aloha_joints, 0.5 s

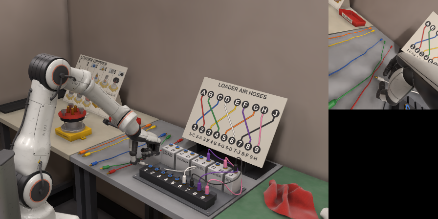R joints 24 13 121 -163 -10 169, 598 -209 19, 3 3 -100, 91 -40 2, 10, tips 25 45 155, 25 89 156, 9 62 105, -14 57 94, -30 55 84. Torso joints 467. Base. Camera -938 -658 890, 91 21 -36, 23 -97 2
[0.427, 0.221, 2.114, -2.853, -0.173, 2.955, 0.07, 0.025, 0.045, 0.155, 0.025, 0.089, 0.156, 0.009, 0.062, 0.105, -0.014, 0.057, 0.094, -0.030, 0.055, 0.084, 0.467, 0.000, 0.000, 0.000]

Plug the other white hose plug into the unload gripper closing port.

[0.460, 0.239, 2.118, -2.374, -0.181, 2.516, 0.06, 0.025, 0.045, 0.155, 0.025, 0.089, 0.156, 0.008, 0.061, 0.105, -0.014, 0.057, 0.094, -0.030, 0.056, 0.084, 0.467, 0.000, 0.000, 0.000]
